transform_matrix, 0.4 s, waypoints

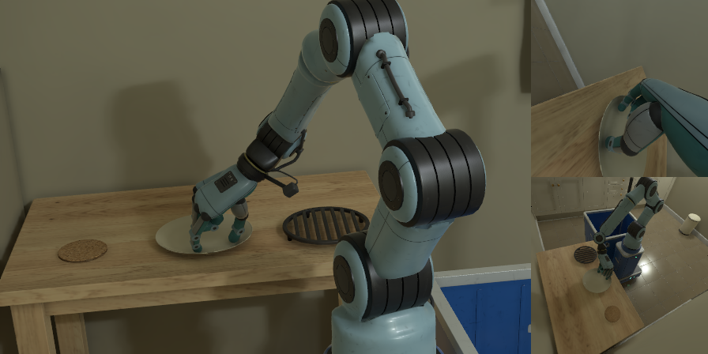R 498 -416 24, 15 -36 -92, 93 38 0, 38, tips 17 17 148, 19 94 148, 8 51 89, -12 47 79, -25 47 71. Camera 500 1192 761, -6 -93 -35, -99 9 -6
matrix: -0.348 0.926 0.148 0.498 0.852 0.378 -0.362 -0.416 -0.391 0.000 -0.920 0.024; gripper: 0.038; thumb: 0.017 0.017 0.148; index: 0.019 0.094 0.148; middle: 0.008 0.051 0.089; ring: -0.012 0.047 0.079; little: -0.025 0.047 0.071

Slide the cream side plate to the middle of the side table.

matrix: -0.348 0.926 0.147 0.499 0.855 0.378 -0.355 -0.418 -0.385 0.002 -0.923 0.058; gripper: 0.046; thumb: 0.022 0.011 0.148; index: 0.019 0.101 0.150; middle: 0.008 0.052 0.088
